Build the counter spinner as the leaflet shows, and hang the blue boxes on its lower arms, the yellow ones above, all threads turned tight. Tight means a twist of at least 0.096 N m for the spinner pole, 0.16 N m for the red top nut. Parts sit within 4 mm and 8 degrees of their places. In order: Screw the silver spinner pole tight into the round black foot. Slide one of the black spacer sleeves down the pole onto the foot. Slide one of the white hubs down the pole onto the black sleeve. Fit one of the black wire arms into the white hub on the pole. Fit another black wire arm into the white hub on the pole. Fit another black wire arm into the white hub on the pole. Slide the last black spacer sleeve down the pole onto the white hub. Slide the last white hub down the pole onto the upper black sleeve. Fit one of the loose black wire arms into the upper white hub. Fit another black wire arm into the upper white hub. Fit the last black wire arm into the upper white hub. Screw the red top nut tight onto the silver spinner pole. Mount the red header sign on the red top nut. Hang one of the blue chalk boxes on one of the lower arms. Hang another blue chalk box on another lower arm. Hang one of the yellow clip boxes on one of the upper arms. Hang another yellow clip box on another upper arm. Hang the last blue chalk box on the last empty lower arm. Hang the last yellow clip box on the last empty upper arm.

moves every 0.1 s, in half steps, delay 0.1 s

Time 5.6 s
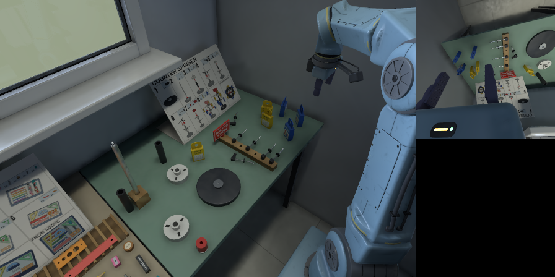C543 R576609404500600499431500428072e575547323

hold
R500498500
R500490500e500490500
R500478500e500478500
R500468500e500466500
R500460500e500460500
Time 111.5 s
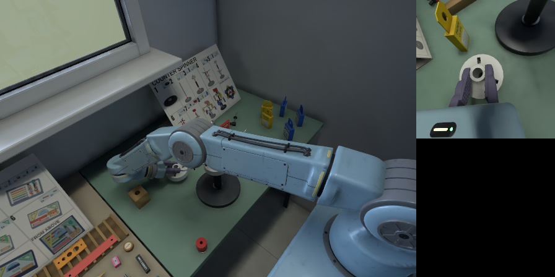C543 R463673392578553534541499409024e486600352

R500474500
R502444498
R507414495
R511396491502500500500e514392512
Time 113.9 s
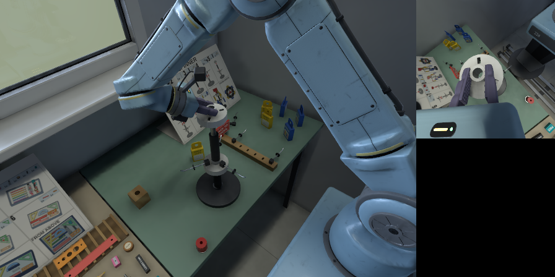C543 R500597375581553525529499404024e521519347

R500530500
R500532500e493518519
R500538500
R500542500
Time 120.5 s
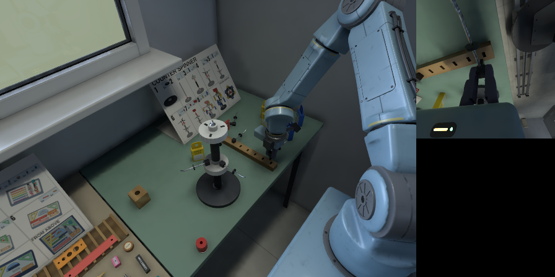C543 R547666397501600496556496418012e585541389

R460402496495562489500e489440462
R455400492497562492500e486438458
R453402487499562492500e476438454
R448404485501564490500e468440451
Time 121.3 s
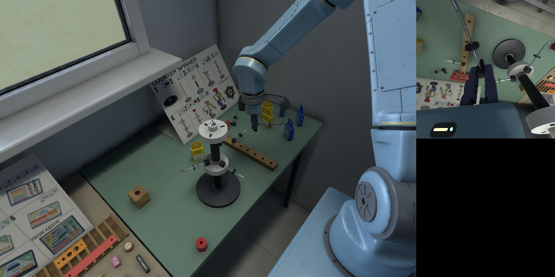C543 R528626393508599492470495405012e575518371

R446428470507562495500
R444434468506562497500
R444440464506562499500e472470454
R446446464506562499500e474474456
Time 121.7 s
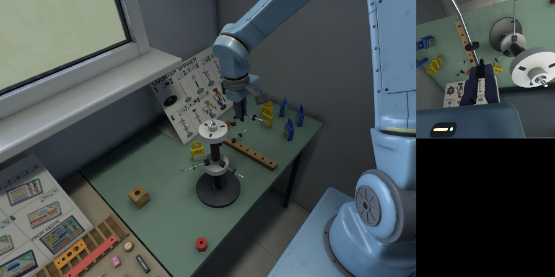C543 R514608386508600494425502434012e565507355

R447454462508562501500e472478456
R447462462508564501500
R451472463508562503500
R455484463508562503500
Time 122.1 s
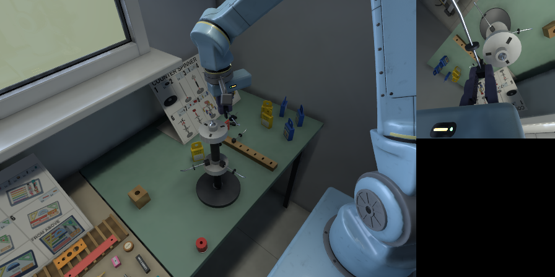C543 R504600378506600497404504471012e561503348

R460502466507562505500
R467518473507560505500
R482530487505540505500
R493534495502518502500
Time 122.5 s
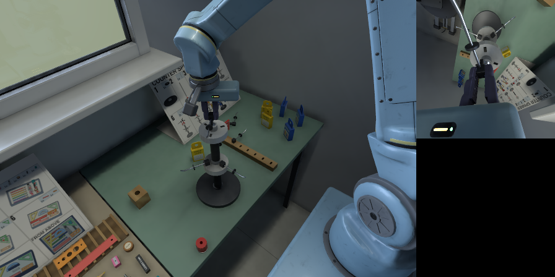C543 R494600371502600501402501521012e553502342

R500524500500506502500
hold
hold
hold
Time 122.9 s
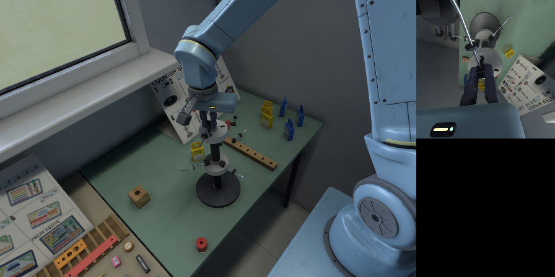C543 R494604371501600502403500526012e552503343

R500510500500500498500
R500520500
R500522500
R500518500
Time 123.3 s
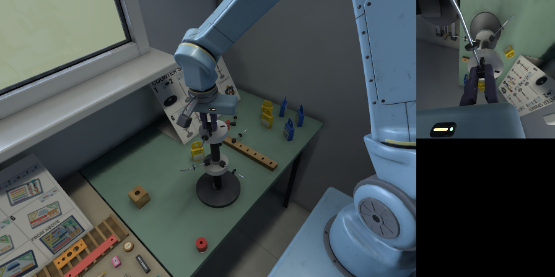C543 R494607371501600502403501526012e551504345

hold
hold
hold
R500512500
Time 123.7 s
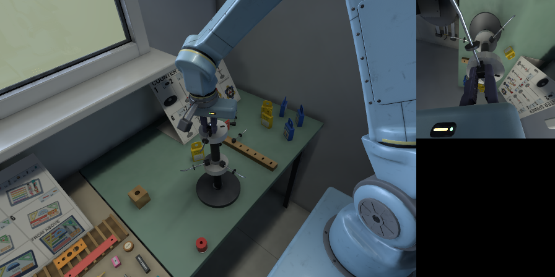C543 R494609371501600502403501526012e550504346

R500522500500498500513e496508516
R500516500e498506512
Re499502504
hold
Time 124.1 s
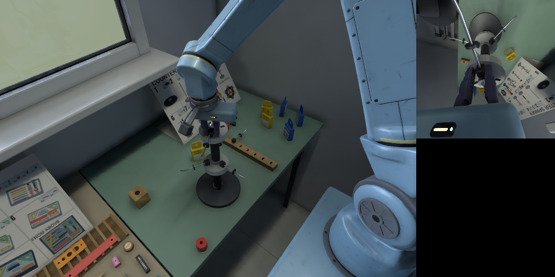C543 R494612371501600502403501525026e549505348

hold
R496500501
R492500503
hold
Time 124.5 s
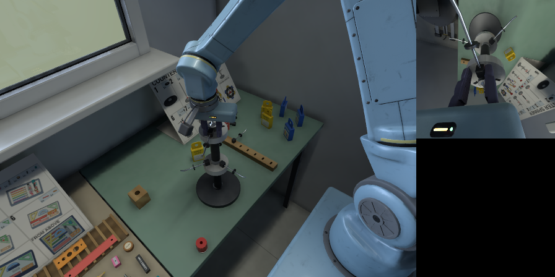C543 R493612371501600502403501525026e549506348

hold
hold
R498476500
R500452502502502500500
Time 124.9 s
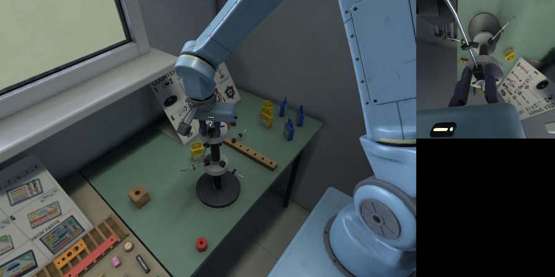C543 R493611371501600502403501525026e549505347

R505446523504508499500
R509458550506516497500
R515490581506520499500
R522522602508522499500
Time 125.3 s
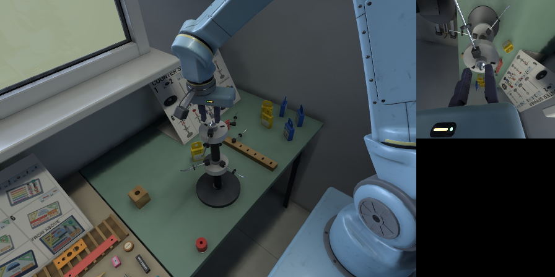C543 R494602376503600505405501531025e552503344

R528550607506520501500e495536564
R527564599504518501500e496544572
R528574587502518502500
R525584582502516502500
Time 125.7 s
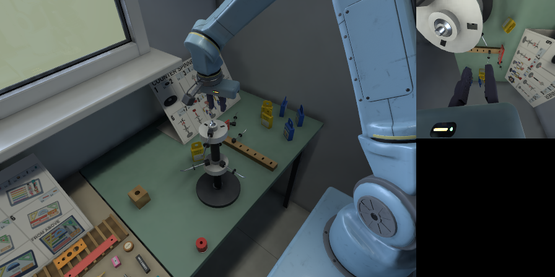C543 R500612401504600508412499547025e550513360

R526592574500514502500
R525594568498514502500
R525600564497514504500
R526604558497512504500e503578567
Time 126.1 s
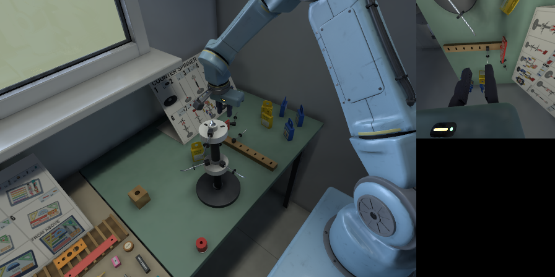C543 R505633417503600507417499556025e548527375

R525604552495512503500e505582565
R524604548495512503500e506586561
R521604539495512503500
R520598531494510503500
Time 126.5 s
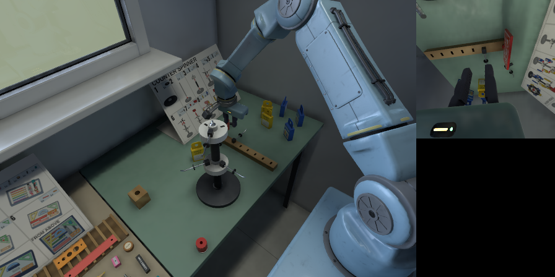C543 R510652427501600503422499563025e549541386

R515576522494508503500
R511554512495508503500
R506528503
hold
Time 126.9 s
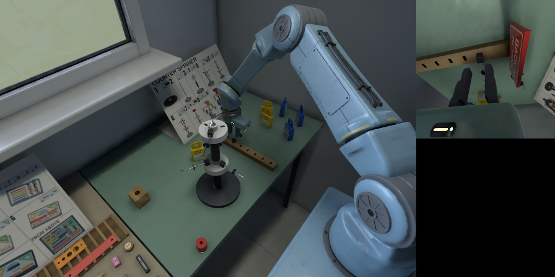C543 R514671432499600498427500569026e550557394

R500500500
hold
R500504500
R498520498498500502500
R498536498495498503500
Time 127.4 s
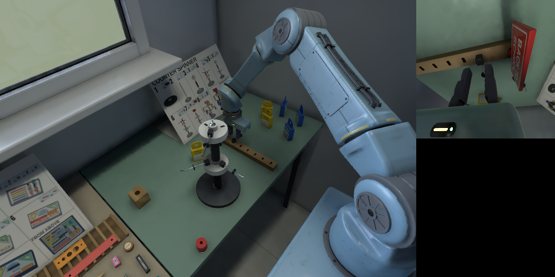C543 R514671432499600499427500569026e550557394

R501538496
R505530495
R503516494
hold
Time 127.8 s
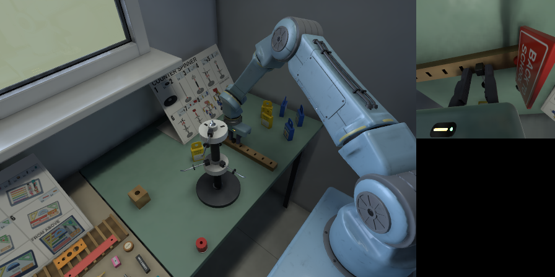C543 R514678431497600497427500568026e550563396

hold
R500500500500500500474
hold
hold
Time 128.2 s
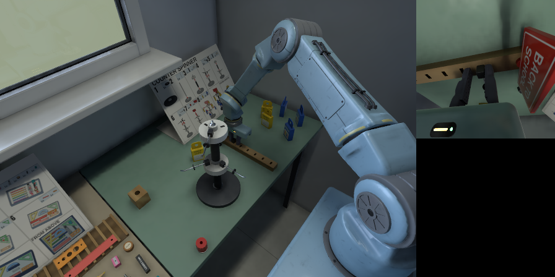C543 R514679430497600497427500568020e550563396

hold
hold
hold
R500498500
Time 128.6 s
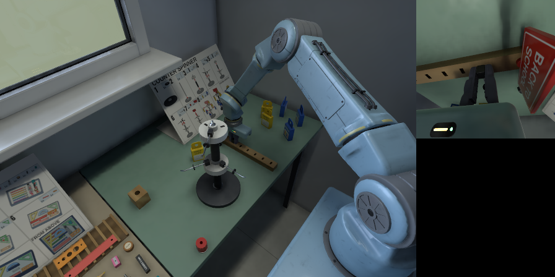C543 R514679430497600497427500568012e550563396

R500486500
R500474500
R500470500
R500474500
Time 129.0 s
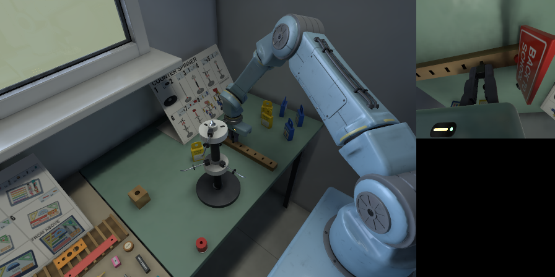C543 R514675430497600497427500568012e551561396

R500484500
hold
hold
R500476498500504498500e507482495
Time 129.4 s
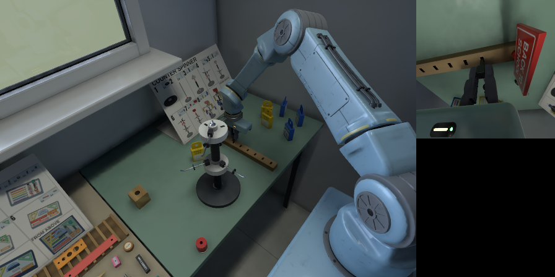C543 R514673431497600497427500568012e551558395

R501448492503508496500
R502422482505512495500
R502408470505516493500
R504396458507518493500
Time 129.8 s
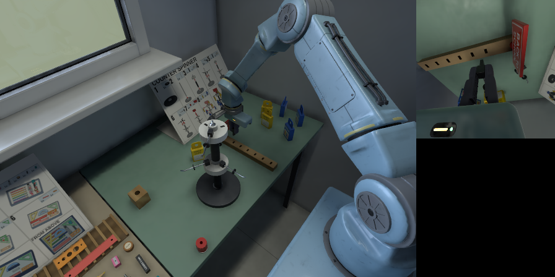C543 R515660428500600499432501573012e551549391

R503396448507520493500
R498400441505522495500e496410429
R495402437505522495500e500416425
R491404432503520496500
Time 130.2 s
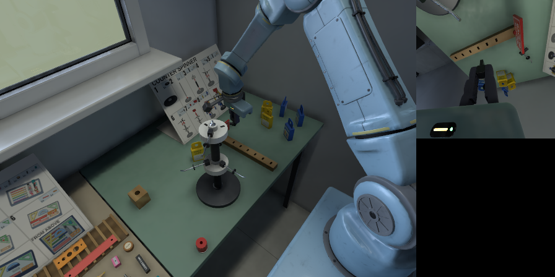C543 R515635415506600505446499584012e549523372

R486406427502520498500
R484410425500520502500
R479412422497520504500
R473416419497520506500
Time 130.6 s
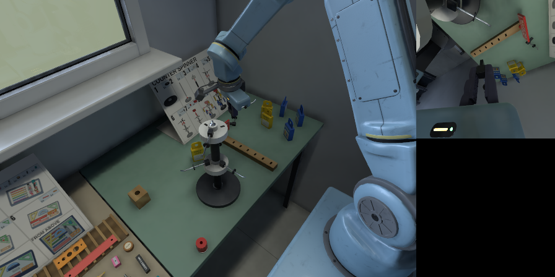C543 R512617400506600505458498591012e550511358

R469424419495518505500
R466440423493514507500
R469464435493512507500
R479496463495508505500
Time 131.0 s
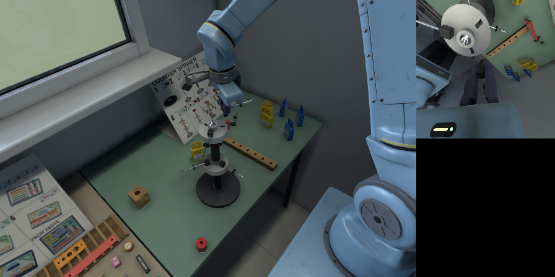C543 R505602384502600501470499595012e553501342

R490522486
R498522498
R500508500
R500500500
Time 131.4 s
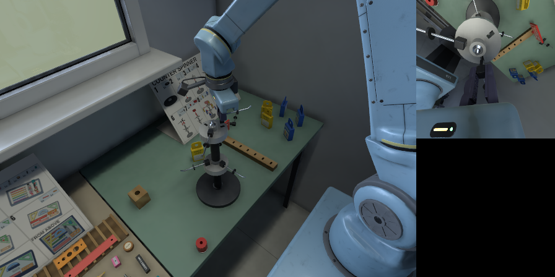C543 R504605380500600500472500596012e552501340

hold
R500502500e505502507
R500510500
R500520500
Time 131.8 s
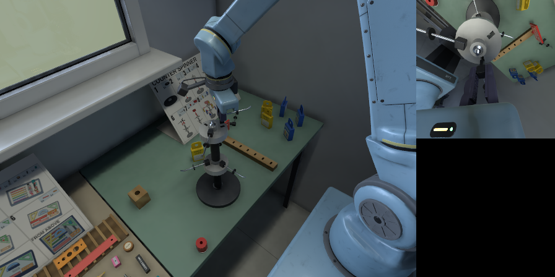C543 R504605380500600500472500596012e553501341

R498522500
R500518500500502500500
R500510500
hold
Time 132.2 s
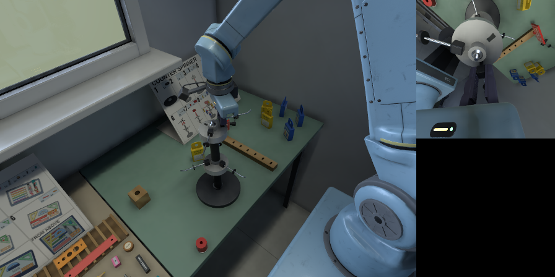C543 R504608380500600500473500596012e552502343

hold
R500496500
R500486500
R500486500
R500492500
